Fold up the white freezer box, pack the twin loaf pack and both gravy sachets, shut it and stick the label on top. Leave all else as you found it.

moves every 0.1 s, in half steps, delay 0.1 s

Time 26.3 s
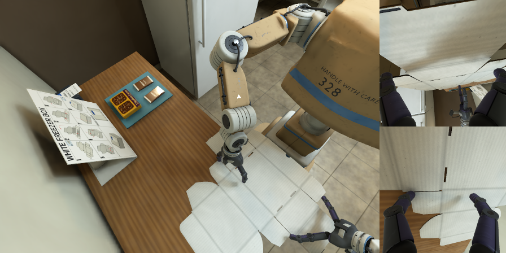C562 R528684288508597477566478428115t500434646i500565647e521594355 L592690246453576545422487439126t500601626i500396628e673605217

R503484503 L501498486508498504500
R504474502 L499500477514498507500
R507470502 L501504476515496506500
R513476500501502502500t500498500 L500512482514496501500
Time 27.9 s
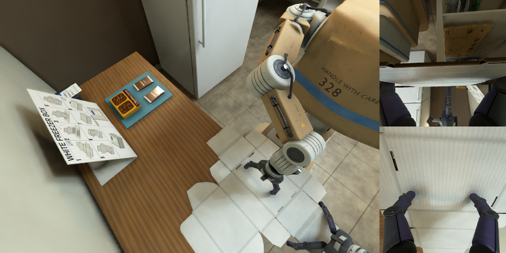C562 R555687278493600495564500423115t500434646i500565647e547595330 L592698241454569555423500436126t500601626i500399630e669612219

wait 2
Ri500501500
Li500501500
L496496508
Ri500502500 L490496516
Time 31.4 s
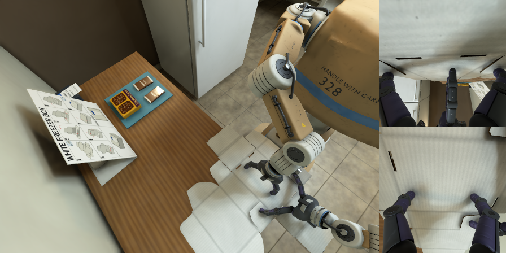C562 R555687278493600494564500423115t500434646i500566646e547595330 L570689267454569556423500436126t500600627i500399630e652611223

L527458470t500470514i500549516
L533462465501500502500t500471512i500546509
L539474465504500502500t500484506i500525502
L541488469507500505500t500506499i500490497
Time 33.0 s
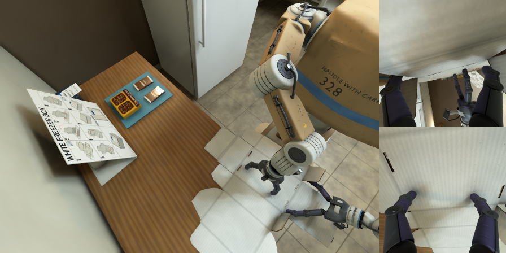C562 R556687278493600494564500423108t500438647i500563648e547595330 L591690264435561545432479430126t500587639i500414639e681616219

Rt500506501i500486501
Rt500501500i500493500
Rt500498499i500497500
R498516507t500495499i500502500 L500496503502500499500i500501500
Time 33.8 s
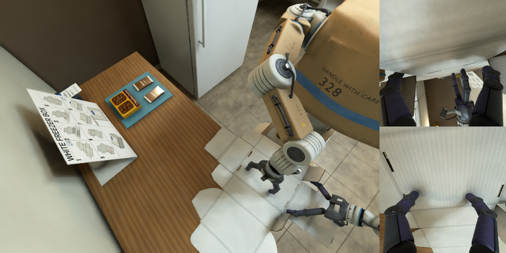C562 R555687278494600494564499423100t500440647i500557647e546595330 L590689265434560546434483427126t500587639i500414639e681616219

Rt500495500i500506500 L491472492526502478500t500499500
Rt500496499 L479472487524502475500t500501499i500498499
Rt500497499 L471472480524500475500
Ri500506499 L468476477519500479500t500501499i500499500
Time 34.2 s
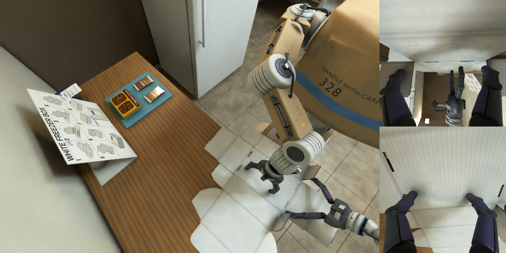C562 R555687278494600494564499423103t500438647i500558648e546595330 L589684263442559557432505427126t500585640i500415639e677613218

L470482476514498486500i500501501
L472486479508498491500t500501500i500506503
Ri500502500 L476488481502496496500t500492504i500522509
L482490484t500481506i500538511
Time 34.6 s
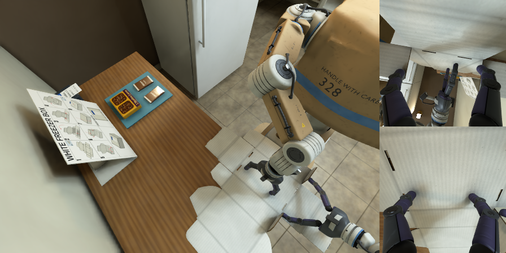C562 R555687278493600494564500423111t500435646i500563646e547595330 L584681259449558564434521428126t500577643i500415640e670611218

L485492489t500479505i500543508
L492494496t500515495i500488496
Lt500523492i500471492
Lt500524492i500469492
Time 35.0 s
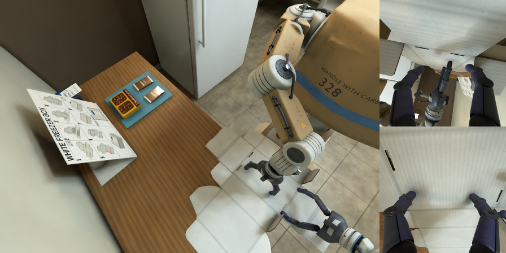C562 R555687278493600494564500423111t500435646i500564646e547595330 L581680256449558563435521427093t500559649i500449650e668610218

Lt500518492
R500498503500500500500 L500498503500500500500t500515493
Lt500516492
Lt500512492i500496498
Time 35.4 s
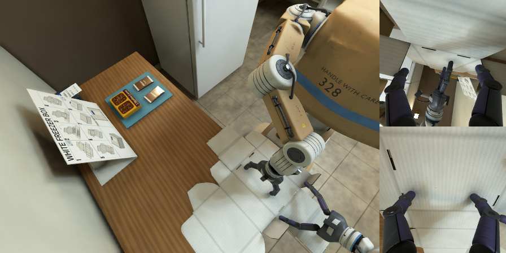C562 R555687278493600494564500423115t500434646i500566646e547595330 L581680257449558564435522428126t500579643i500421643e668610218

Lt500506495
Lt500504497i500495498
Lt500502499i500495497
L501496502i500493496
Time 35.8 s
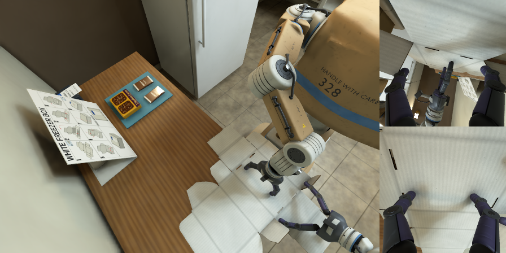C562 R555687277493600494564500423114t500435646i500566646e547595330 L581680257449558564435522428126t500584639i500421644e668610218

Lt500501500i500493496
L503496503496500501500t500501500i500493496
Li500495498
L501496502t500498501i500506503
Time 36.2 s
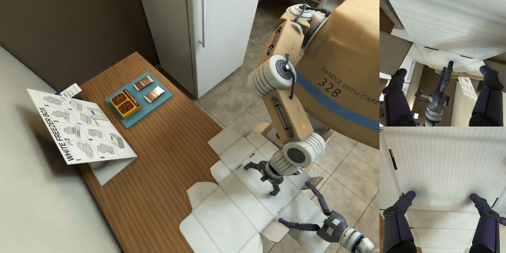C562 R555687277493600494564500423114t500435646i500566646e547595330 L581680257449558563435521427126t500583640i500416641e668610218

L499496498t500491504i500519508
L497496497t500484507i500530510
Lt500486506i500526507
L500498503500498500500t500507497i500488495
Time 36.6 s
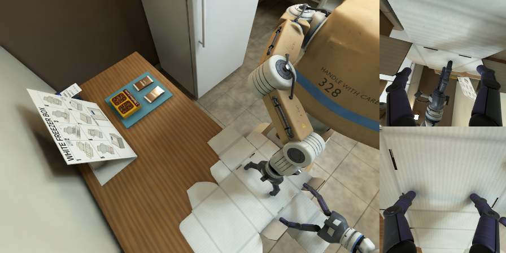C562 R555687277493600494564500423114t500435646i500566646e547595330 L581680256449559562435521427126t500575644i500431647e668610218

Lt500513495
hold
hold
R500498503
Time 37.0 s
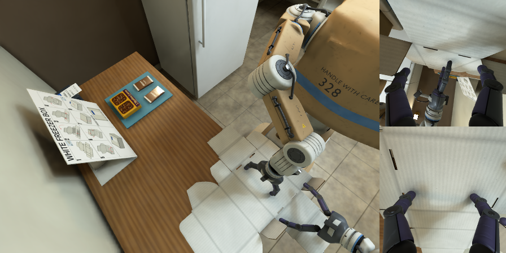C562 R555687278493600494564500423114t500435646i500566646e547595330 L581680256448559562435521427126t500580643i500421643e669610218

Lt500503499
Lt500502499
R501498504 Lt500503497i500498499
L501498504
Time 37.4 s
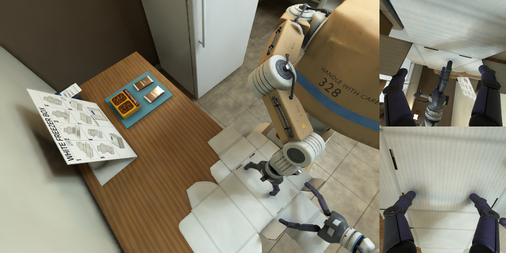C562 R555687277493600494564500423114t500435646i500565646e547595330 L581680256448559562435521427126t500582642i500419642e669610218

L502498506
L504498507500502500500
L502498506t500501500i500501500
L500498503500500500500t500494504i500510505
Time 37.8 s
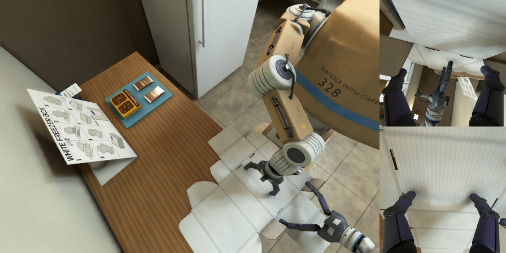C562 R555687278493600494564500423114t500435646i500565646e547595330 L581680257449559563435521427126t500584639i500418641e669610218

L497496500t500483508i500527509
Lt500472509i500544508
Lt500504498i500491496
Lt500514495
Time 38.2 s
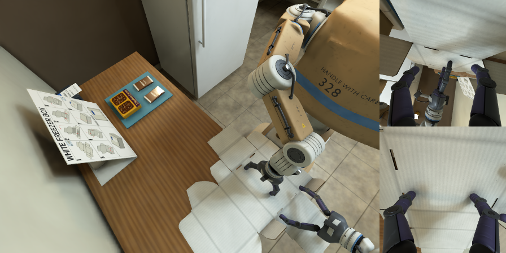C562 R555687278493600494564500423114t500435646i500565646e547595330 L581680256448559562435521427099t500564648i500448650e668610218

hold
hold
hold
hold
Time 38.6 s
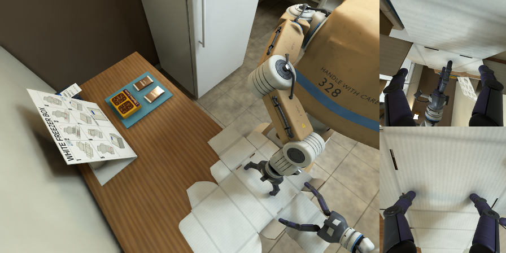C562 R555687278493600494564500423113t500435646i500565646e547595330 L581680256448559562435521427126t500582642i500419642e668610218

hold
L501498504t500501499i500499499
L504498507498502501500t500504497i500495497
L509500511497504503500
L513502513497506505500t500505496i500494496
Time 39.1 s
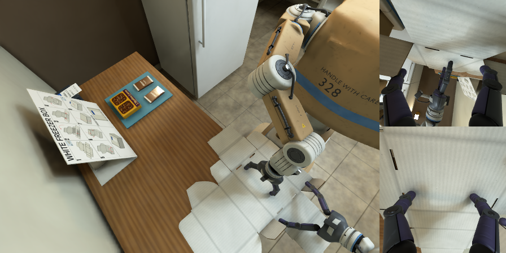C562 R555687278493600494564500423114t500435646i500565646e547595330 L581680257449559563434520427126t500585640i500416640e669610218

L516504513495506507500t500504497
L513504510494508505500t500500501i500501500
L509502495490512503500t500498502
L502502477486516501500t500497502i500503502
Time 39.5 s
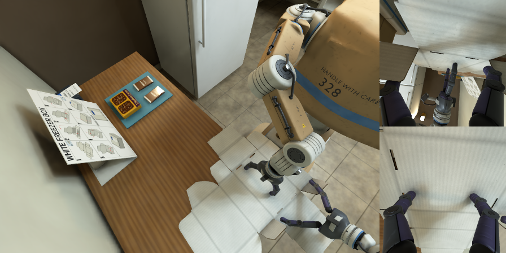C562 R555687278493600494564500423113t500435646i500565646e547595330 L584681258450559563430515430126t500588638i500413638e670610218

L493502472486512501500t500494503i500508504
L480500472490508500500t500489505i500516507
L466502468t500481508i500529510
L454504463498502501500t500480506i500531508
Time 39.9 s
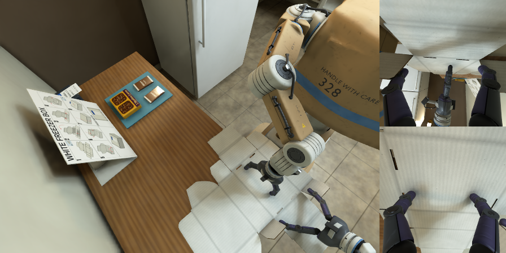C562 R555687278493600494564500423113t500435646i500565646e547595330 L582682252454564562425509435126t500578643i500424644e666608218

L455508467t500506498i500490498
L464510475502500499500i500480495
L476520486506498492500t500517493i500475491
L485530494510498487500t500504499i500493497
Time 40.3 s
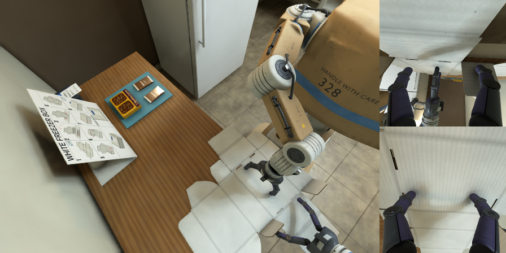C562 R555687278493600494564500423113t500435646i500565646e547595330 L573684245455563563424510436126t500579643i500424645e655609221

L487530506510506487500t500505497i500493496
L485520513508514491500t500501500i500499500
L484510515505518496500t500504497i500495497
L489502515503518500500
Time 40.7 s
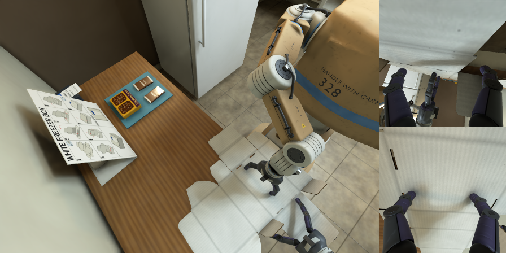C562 R555687278493600494564500423113t500435646i500565647e547595330 L570690246464562570422521442126t500584641i500417642e643614227

L496496511501512502500
hold
hold
hold
hold
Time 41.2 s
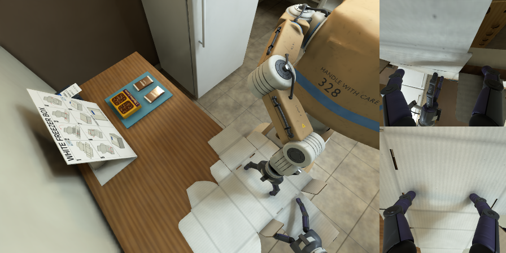C562 R555687277493600494564500423113t500435646i500565647e547595330 L570690247469561573418521447126t500586639i500414639e636617232

L501496504
hold
L502496506
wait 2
L502494506498500504500t500501499i500499499
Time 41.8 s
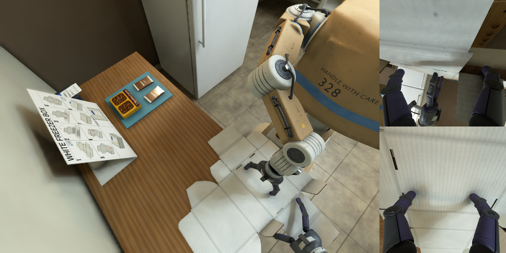C562 R555687277493600494564500423113t500435646i500565647e547595330 L569690247469561573418521447126t500586639i500414639e636616232

L504492507496500508500t500505497i500496497
L505488509497498515500t500505496
L506484511497498521500t500506495i500495496
L513476515492498525500t500507493i500495496
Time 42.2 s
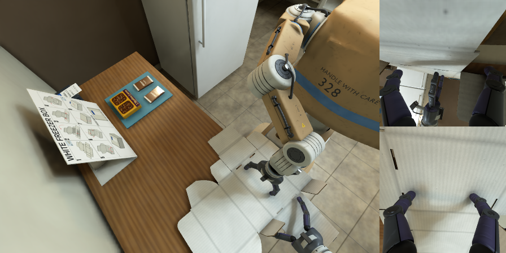C562 R555687277493600494564500423113t500435646i500565646e547595330 L570689248464559572417515446126t500591636i500411637e640615229

L515470521487498529500t500507494i500495497
L519470526490498532500t500508492i500493496
L524476529493500532500t500508492i500492495
L531484534493502532500t500506494
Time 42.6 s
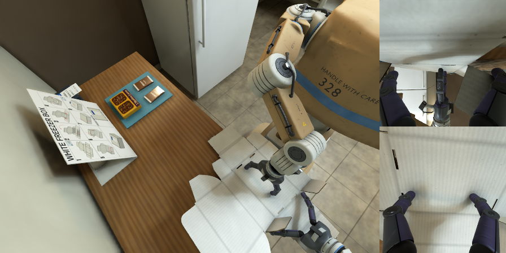C562 R555685277493600494564499423114t500434646i500564646e547594330 L573685252452556568417496444126t500600627i500403632e654614222

L533492540493502532500t500505495i500497498
L527502545493496526500i500495496
L516506544494490518500i500492494
L504504536496490511500i500490492
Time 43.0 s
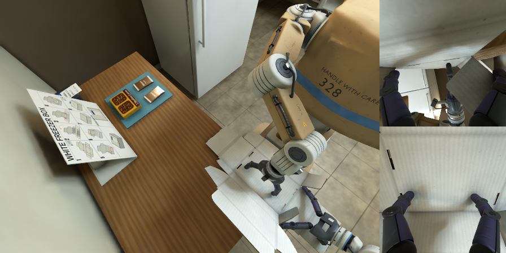C562 R555686278493600494564499423119t500432645i500567646e547594330 L578684258440549563421480442126t500600627i500406635e667616219

L497500525498492507500i500489491
hold
L500498513i500490492
Li500491492
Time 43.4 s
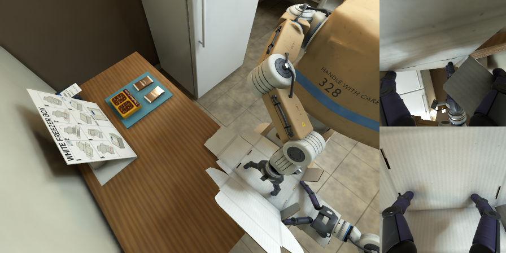C562 R555686278494600494564499423120t500431645i500567646e546594330 L577685260435547559426478437126t500600627i500402631e671619220

Li500491492
hold
Lt500505496i500491492
hold
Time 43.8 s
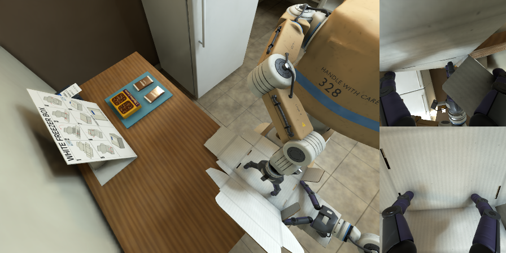C562 R555686278494600494564499423120t500431645i500567646e547594330 L577685260435547559426477436126t500600627i500400631e672619220

Li500491492
Lt500501498i500498498
L503498510498504501500t500497502i500505504
L502494512503504500500t500493505i500512508
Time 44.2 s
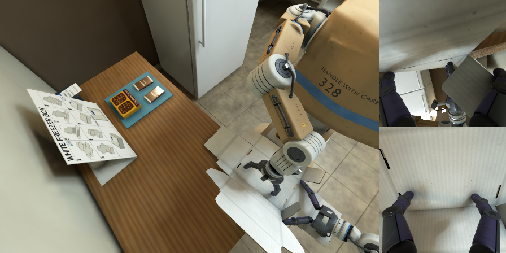C562 R555686278494600494564499423120t500431645i500568646e547594330 L577685261434547559426477436126t500601627i500400630e672619220

L499488511506506498500t500489508i500519512
L496478508512506495500t500488508i500517510
L494470508516506492500t500498502i500495496
L490466510518504493500i500489492
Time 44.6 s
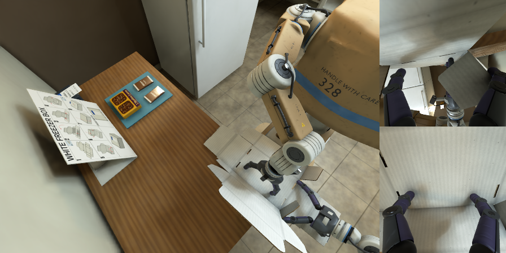C562 R555686278493600494564499423116t500433646i500565646e547594330 L577682261437544564425484436126t500592633i500417642e671619220

L488468510516504494500t500502500i500490492
L489474509513504497500i500496497
L494482508508504501500t500501500i500511508
L498488504t500497502i500504502
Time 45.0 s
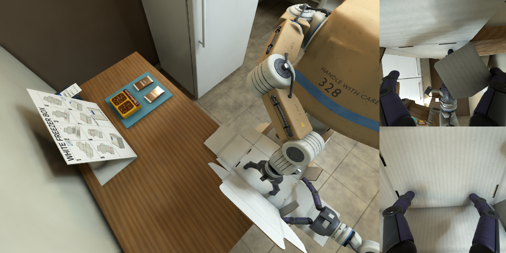C562 R555686277493600493564499423114t500433646i500564646e546594330 L575677262439539569424495435126t500597631i500406634e669619220

L500492503t500493504i500507504
L501494502i500503501
L503494503
L503494503
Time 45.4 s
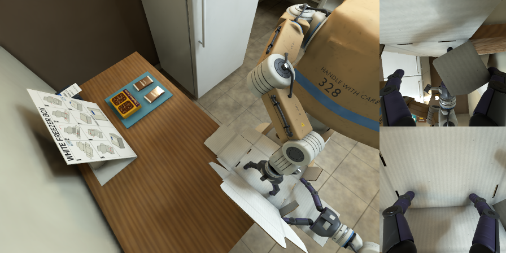C562 R555686277493600493564499423114t500433646i500564646e546594330 L575676261438537569424495435126t500592633i500414639e670619220

Lt500496503i500504501
Lt500496503i500504501
Li500503501
hold
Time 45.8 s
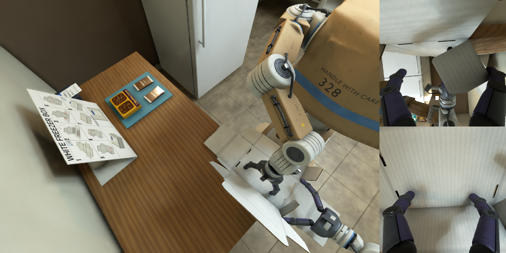C562 R555686277493600493564499423114t500433646i500564646e546594330 L575676261439537570424495435126t500590635i500418640e670619220

hold
L499496506498502501500
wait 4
R503488503
R504474505
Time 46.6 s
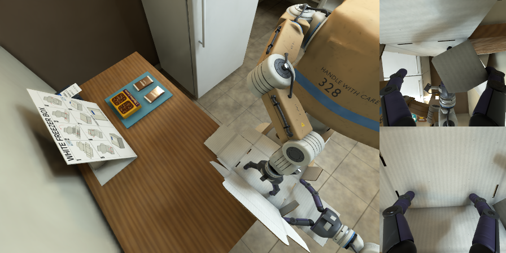C562 R555686278493600493564499423114t500433646i500564646e546594330 L575676261438537570424495435126t500590635i500419640e670619220

R501462507 Lt500498502i500501501
R494458515 L501498507t500498502
R485460525498500501500t500499500i500501500 L496498514t500497502i500502502
R475468539 L488498523500498500500t500496503i500505503
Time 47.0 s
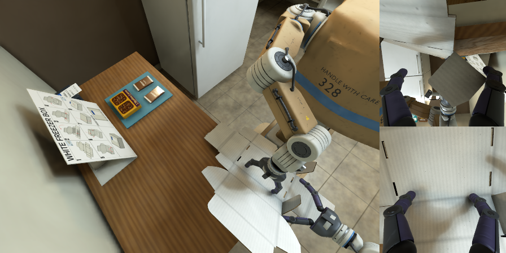C562 R554679279493600494564500423113t500435646i500564647e545590331 L575676262439537570423494436126t500587637i500419641e670619220

R458464555498498504500e452462545 L481498534t500495503i500507503e480504504
R446458573497498505500e446450560 L478500539t500494503i500508503
R439454584497498505500e440450575 L476498540500496500500t500497503i500496500
R439454586498498504500e442456584 L478498539i500494499
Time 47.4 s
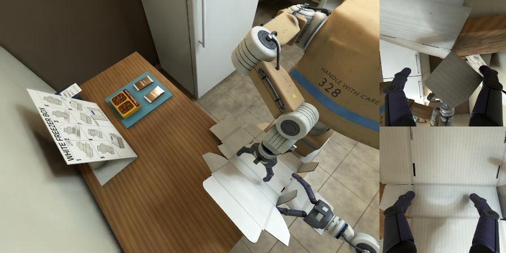C562 R545672290490599491565500424115t500433646i500565647e535582341 L571676268438537569424495435126t500581641i500426644e666620220

R435454585498498504500 L479498535
R432456581497500505500 L484498528500498500500i500498499
R425460579495500507500 L491498518
R424466575495500507500 L498496507
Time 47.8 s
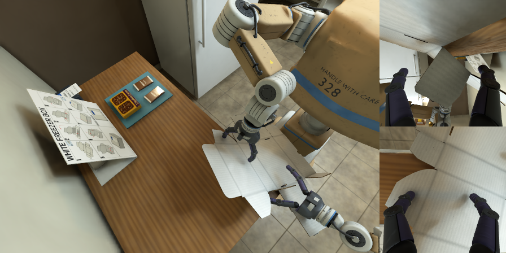C562 R531663307486598487565499424115t500433646i500565647e524574359 L567676274437537568425495434126t500581643i500420643e663622222

R422470569495500507500
R426474558495500507500e482492576
R431478541497500505500 Lt500500499
R438482522498500504500
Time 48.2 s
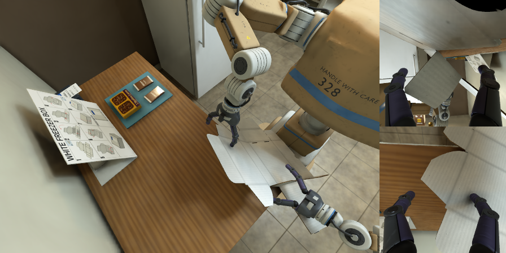C562 R515657319482597483566499425115t500433646i500565647e517572379 L567676275437537568425495434126t500581643i500419643e662622222

R443488497
R446490475500500503500
R452492464
R461492465
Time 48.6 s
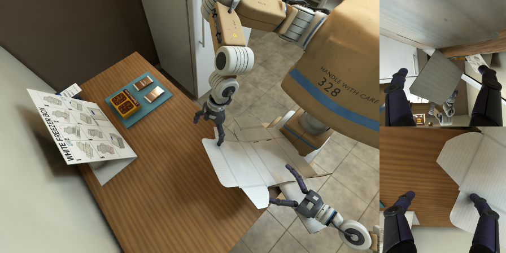C562 R503655317481597483566499425115t500433646i500565647e516573382 L567676275437537568425495434126t500581642i500419643e662622222

R475494476
R490496490
hold
R502498506
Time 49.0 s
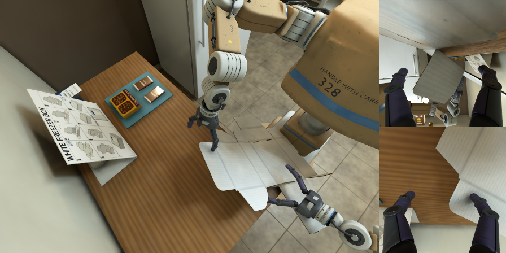C562 R498655313481597483566500425115t500433646i500565647e517573377 L567676274437537568425495434126t500581642i500419643e662622222

R512502518
R524504532
R534506545
R535510552e495500538
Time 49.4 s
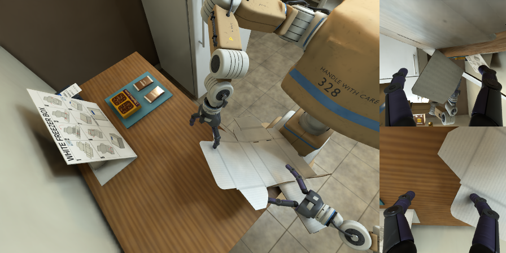C562 R501656317480596482566500425115t500433646i500565647e516573380 L567676274437537568425495434126t500581642i500419643e663622222

R525520549
R510530546
R491544543
R480552542
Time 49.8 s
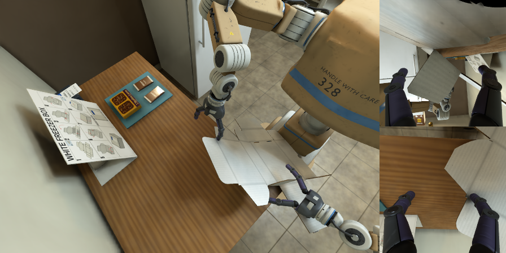C562 R504661327480596482566500425115t500433646i500565647e515575389 L567676275437537568425495434126t500581642i500419643e662622222

R478550539
R483536530
R491516515
R499504506
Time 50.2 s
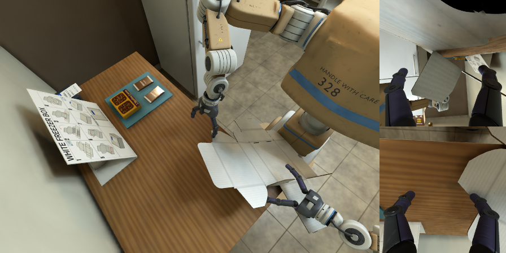C562 R500670334481597483566499425115t500433646i500566647e512581395 L567676275437537568425495434126t500581642i500419643e663622222

hold
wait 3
R500498500 L502500499
hold
hold
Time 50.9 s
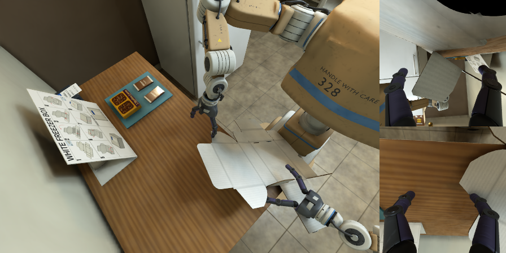C562 R500671334481597482566500425115t500433646i500566647e512582396 L567676274437537568425495434126t500581642i500419643e662622222

L503498500
hold
R503494503
R502484512
R502474522t500507500i500494500
R504466533496496498500t500513500i500488500
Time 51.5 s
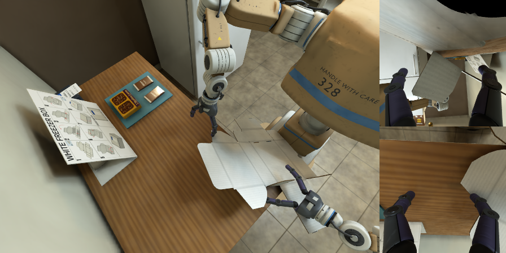C562 R500669335481596482566499425115t500434646i500565647e512582397 L567676274437537568425495434126t500581642i500419643e662622222

R508464538489492496500i500488500
R518478537476482489500t500507500i500488500
R527498532464470481500t500504500i500488500
R533510530455464477500t500504500i500488500
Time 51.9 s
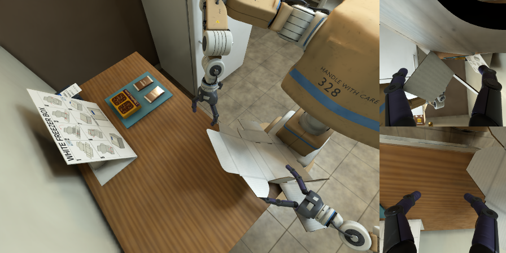C562 R502664342488594470572487432088t500447646i500551647e514583412 L567676274437537568425495434126t500581642i500419643e662622222

R533512527453462477500t500506500i500488500
R536514528450462477500t500508500i500488500
R536514528450460477500t500508500i500489500
R534514526450460477500t500508500i500495500
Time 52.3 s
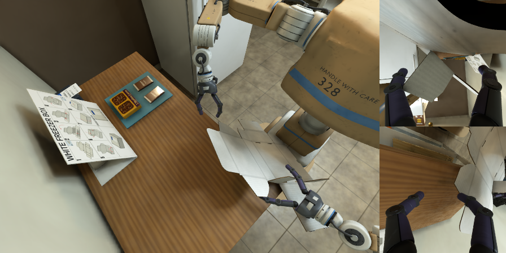C562 R509667346515579441582457462066t500454646i500537647e523597435 L567676274437537568425495434126t500581642i500419643e662622222

R534514526451462475500t500507500i500495500
R533514525451462475500t500511500
R534514526450462477500t500508499i500486497
R536516525450462477500t500504500i500499500 Li500501500
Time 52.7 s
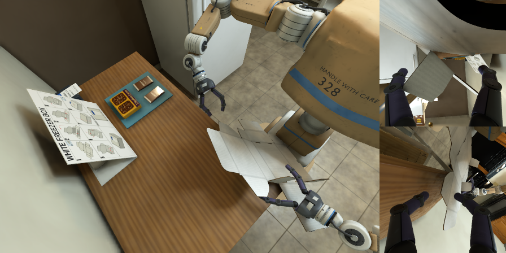C562 R516669351545551426577437503049t500465646i500531647e526603439 L567676274437537568425495434126t500581642i500419642e662622222

R539518525453464477500t500509498i500489497
R550526529460474476500t500501500i500506501 L503496500500500500500
R559536531467486475500i500505501
R566544536475500476500
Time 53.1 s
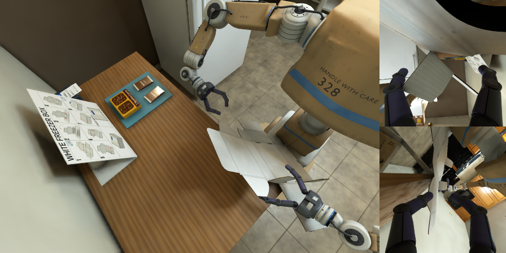C562 R525674357566519428562431538037t500471645i500525645e520609430 L567676274437537568425495433126t500581642i500420642e662622222

R571552540488514479500
R575558542499526480500 L503498500
R578562542506534479500
R580564543508536478500
